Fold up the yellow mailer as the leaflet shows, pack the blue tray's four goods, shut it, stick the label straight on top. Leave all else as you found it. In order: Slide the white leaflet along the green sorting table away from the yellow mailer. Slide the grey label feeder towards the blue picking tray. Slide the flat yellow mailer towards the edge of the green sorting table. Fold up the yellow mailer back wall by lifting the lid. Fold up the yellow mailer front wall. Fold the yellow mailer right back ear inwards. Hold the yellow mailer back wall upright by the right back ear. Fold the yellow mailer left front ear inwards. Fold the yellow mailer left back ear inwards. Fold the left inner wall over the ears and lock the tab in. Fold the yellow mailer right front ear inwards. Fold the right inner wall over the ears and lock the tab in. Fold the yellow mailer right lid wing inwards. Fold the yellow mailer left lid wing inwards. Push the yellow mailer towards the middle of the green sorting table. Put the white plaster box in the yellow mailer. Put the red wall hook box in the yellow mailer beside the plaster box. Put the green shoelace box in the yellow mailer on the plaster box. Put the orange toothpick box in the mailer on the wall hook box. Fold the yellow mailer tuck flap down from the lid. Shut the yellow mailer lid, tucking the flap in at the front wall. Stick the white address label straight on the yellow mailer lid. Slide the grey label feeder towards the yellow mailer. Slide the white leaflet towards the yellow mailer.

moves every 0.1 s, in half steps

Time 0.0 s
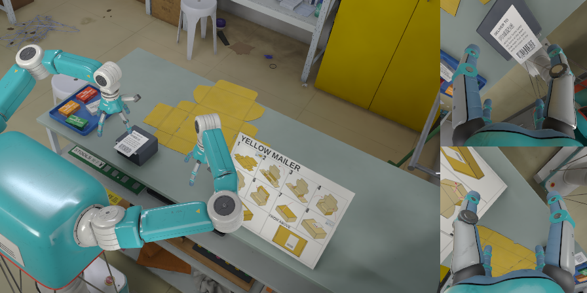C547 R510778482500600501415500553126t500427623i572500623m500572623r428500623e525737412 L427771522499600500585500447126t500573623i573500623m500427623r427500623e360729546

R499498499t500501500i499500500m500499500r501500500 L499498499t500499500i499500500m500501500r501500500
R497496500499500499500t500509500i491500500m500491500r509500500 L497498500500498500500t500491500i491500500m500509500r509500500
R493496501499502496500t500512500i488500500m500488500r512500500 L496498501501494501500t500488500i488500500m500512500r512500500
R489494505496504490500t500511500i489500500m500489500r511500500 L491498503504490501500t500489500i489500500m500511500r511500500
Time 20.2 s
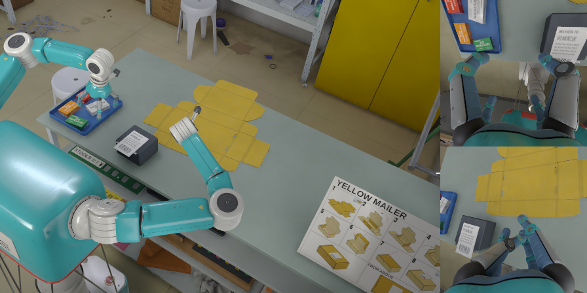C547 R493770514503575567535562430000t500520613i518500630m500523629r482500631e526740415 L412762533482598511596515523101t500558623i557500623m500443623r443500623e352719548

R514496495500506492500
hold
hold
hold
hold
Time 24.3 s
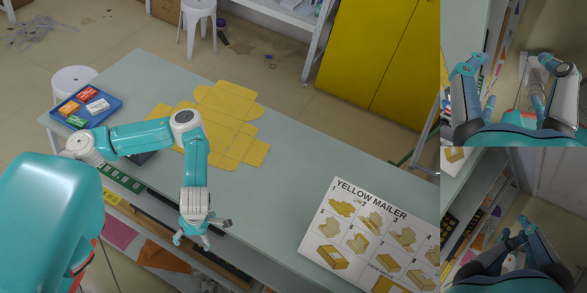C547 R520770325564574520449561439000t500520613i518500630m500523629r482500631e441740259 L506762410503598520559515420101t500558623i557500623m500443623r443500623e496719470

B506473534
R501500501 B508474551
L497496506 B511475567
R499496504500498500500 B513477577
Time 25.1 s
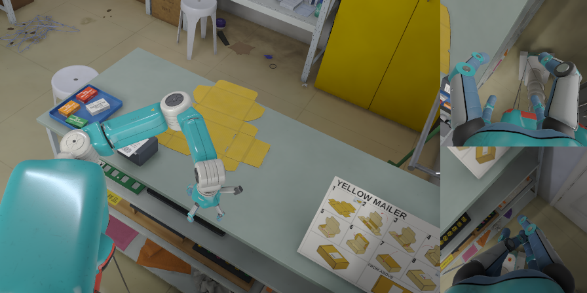C547 R546770354557574535465561428000t500520613i518500630m500523629r482500631e485740270 L511762432498598521577515438101t500558623i557500623m500443623r443500623e487719488

B524491604
R501498501 B525494609
B526498611
B528502607
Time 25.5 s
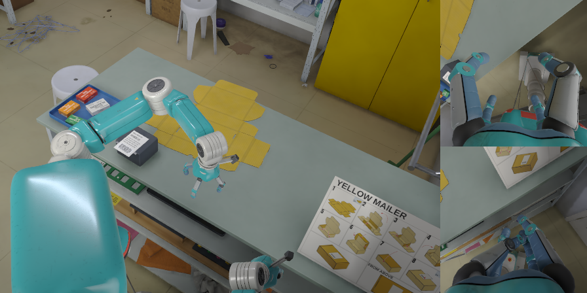C547 R563770394544574550487561421000t500520613i518500630m500523629r482500631e524740292 L508762459492598519591515462101t500558623i557500623m500443623r443500623e472719504

L500498503 B529505599
B529508590
B529511577
B528515560
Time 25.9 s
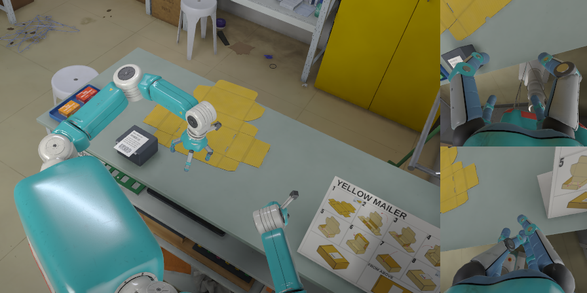C547 R569770440527575561511560421000t500520613i518500630m500523629r482500631e562740332 L496762485487598516598515491101t500558623i557500623m500443623r443500623e447719517

R500498497 B527517547
L503498497 B525519543
B521521539
B517523532
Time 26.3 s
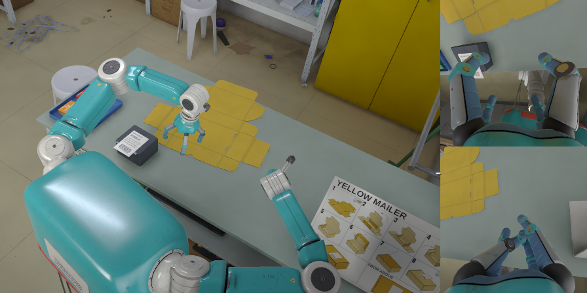C547 R568770471515575565526560425000t500520613i518500630m500523629r482500631e583740364 L489762501484598513598515510101t500558623i557500623m500443623r443500623e434719524

R499496496 B515525524
B512527517
B508529510
L497496497500502500500 B504530501
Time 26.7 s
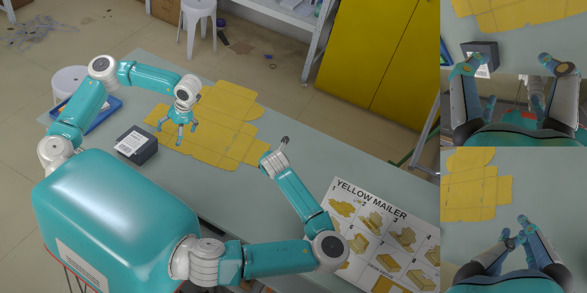C547 R565770488508575566534560428000t500520613i518500630m500523629r482500631e592740386 L483762510482598511597515520101t500558623i557500623m500443623r443500623e425719526

L497496494 B501531492
R499496493
hold
R500496497
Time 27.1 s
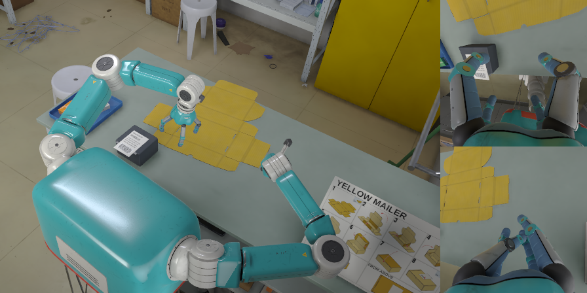C547 R568770484510574566532561427000t500520613i518500630m500523629r482500631e592740384 L486762509483598512597515517101t500558623i557500623m500443623r443500623e428719528

hold
R499498501500502500500
hold
R497496497
